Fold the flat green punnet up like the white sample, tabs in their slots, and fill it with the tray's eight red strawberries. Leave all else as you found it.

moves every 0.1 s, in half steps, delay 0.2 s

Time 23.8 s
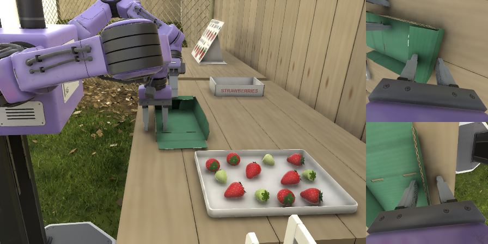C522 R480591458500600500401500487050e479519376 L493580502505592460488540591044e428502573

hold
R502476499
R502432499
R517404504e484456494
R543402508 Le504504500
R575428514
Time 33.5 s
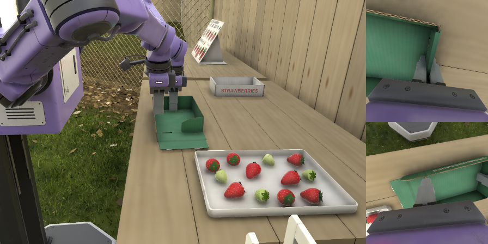C522 R480575446499598518488482598000e460502355 L492591504499600504487496599010e441490550

R509574481
R545544488
R568518495e518518507
R575506507e525514518
R571502529
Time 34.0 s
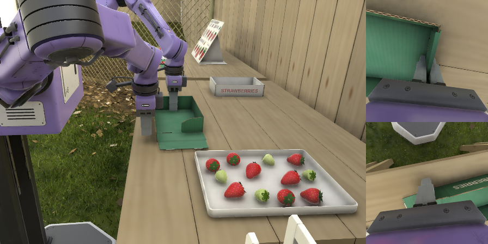C522 R478588439498598517488483598000e462508352 L492591504499600503487496599010e441491550

R563500547
R545500566
R526500576
R498500581
R475500578e526488567
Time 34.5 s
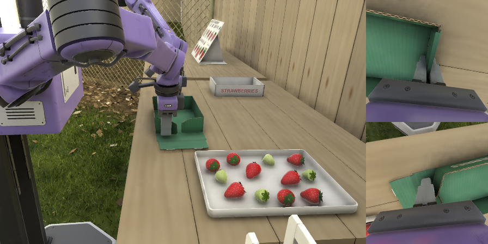C522 R491588447497599517488483598000e469507363 L492591504499600504487496599010e441490550

R455500563
R452498544
R490492537
R538478534
R569446525504500500500e505502511
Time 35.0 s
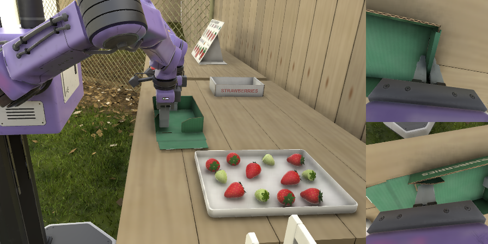C522 R485588460498599517488483598000e473504374 L492591504499600504487496599010e441490550

R571418504507500501500e494498485
R558420462512500502500e479504441
R544440418514500503500e467514407
R532470386514500503500e454530382
R525490370512500502500e445542376
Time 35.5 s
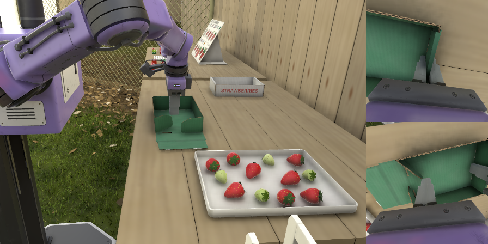C522 R497577460497598521488479597000e471505369 L492591504499600503487496599010e441490550

R521502365512500502500e438552379
R518508364512500502500e430558386
R519510361512500502500e425564395
R515510367510498502500
R511506404507500501500
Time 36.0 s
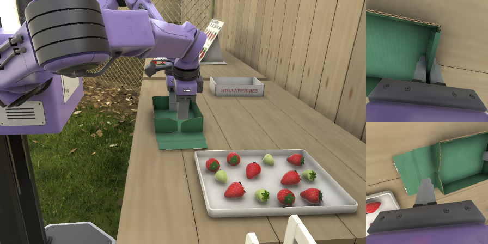C522 R502574435496595530488470595000e458515345 L492591504499600503487497599010e441490550

R505506446
hold
R500502496
hold
hold
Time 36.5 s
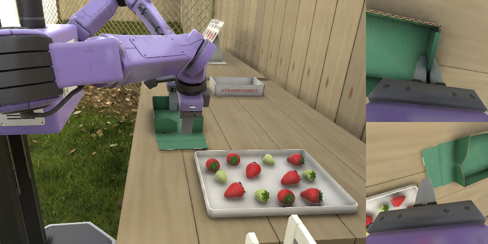C522 R503575420496594534488465593000e451520337 L492591504499600503487496599010e441490550

hold
hold
hold
R500498500
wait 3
R499510503500498500500 L499502503493500499500
R499520507 L499500503481500497500
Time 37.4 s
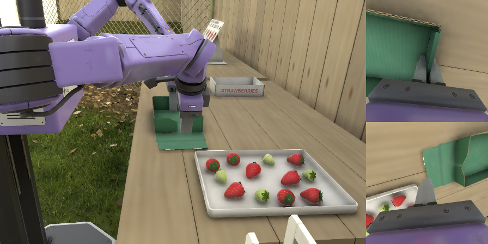C522 R503575419496594534488466593000e451520337 L492591504499600503487496599010e441490550

R498542512 L499498503471500497500e475530565
R497558519 L501498502468500496500
R497570523 L501498502472500496500
R495570530501500502500 L500498500480500498500
R494546542510500502500
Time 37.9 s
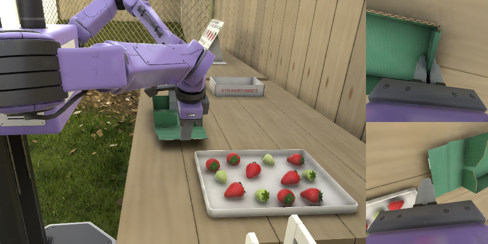C522 R503583422495594534488466593000e453522338 L492591504501599487487513598010e437495560

R491518556519500503500
R488486570 L500500500504500500500
R488468575512500502520e527484528 L500500500513500501500
R490466569504500500500e529478531 L501500497523500503500
R491474556502500499525e526484530 L500502500532500504500
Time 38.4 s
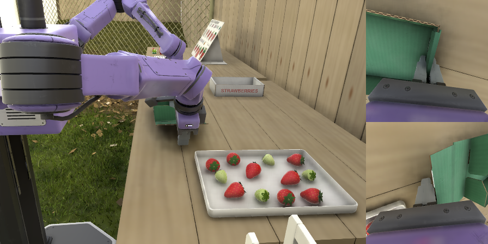C522 R501587433494591541488458590015e458521343 L492591504501599485487515598010e437496561

R494486542 L501502497535500505500
R495490530 L500504500532500504500
R497470519 L500502500523500503500
R498448516
R495448535
